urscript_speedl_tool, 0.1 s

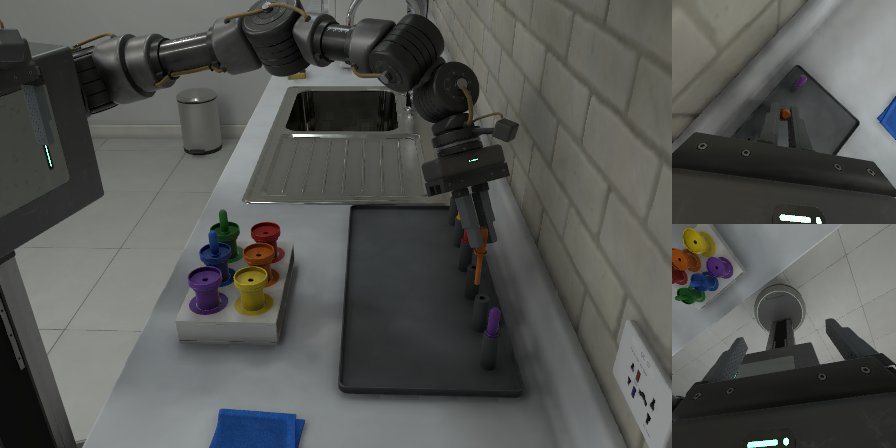R -388 265 649, 0 100 0, -40 0 -92, 110. L 198 439 736, 24 85 -47, -89 0 -45, 13. Base. Camera 606, -1 49 87, 100 2 0

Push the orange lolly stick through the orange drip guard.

speedl(in_tool([0.000, 0.000, 0.000, 0.00, 0.00, 0.00]), a=5) # right
rq_move(0) # right
speedl(in_tool([-0.113, 0.186, -0.128, 0.00, 0.00, 0.00]), a=5) # left
rq_move(232) # left
set_base([0.000, 0.000, 0.00])
